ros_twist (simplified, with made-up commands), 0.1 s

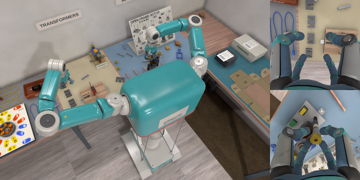R 361 -137 152, -1 1 -100, 100 5 0, 31, tips 0 -22 123, 22 0 123, 0 22 123, -20 0 122. L 374 461 230, 32 3 -95, 73 -64 22, 60, tips 0 37 123, 37 0 123, 0 -37 123, -37 0 123. Base. Camera -385 391 1128, 47 -26 -84, -47 -88 1

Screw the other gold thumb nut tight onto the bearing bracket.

right_twist: {linear: {x: 0.000, y: 0.000, z: 0.000}, angular: {x: -0.05, y: 0.06, z: 2.25}}
right_gripper: {position: 0.031}
right_thumb: {thumb_x: 0.000, thumb_y: 0.000, thumb_z: 0.000}
right_index: {index_x: 0.000, index_y: 0.000, index_z: 0.000}
right_middle: {middle_x: 0.000, middle_y: 0.000, middle_z: 0.000}
right_ring: {ring_x: 0.000, ring_y: 0.000, ring_z: 0.000}
left_twist: {linear: {x: 0.000, y: 0.000, z: 0.000}, angular: {x: 0.00, y: 0.00, z: 0.00}}
left_gripper: {position: 0.060}
left_thumb: {thumb_x: 0.000, thumb_y: 0.000, thumb_z: 0.000}
left_index: {index_x: 0.000, index_y: 0.000, index_z: 0.000}
left_middle: {middle_x: 0.000, middle_y: 0.000, middle_z: 0.000}
left_ring: {ring_x: 0.000, ring_y: 0.000, ring_z: 0.000}
cmd_vel: {linear: {x: 0.000, y: 0.000}, angular: {z: 0.00}}
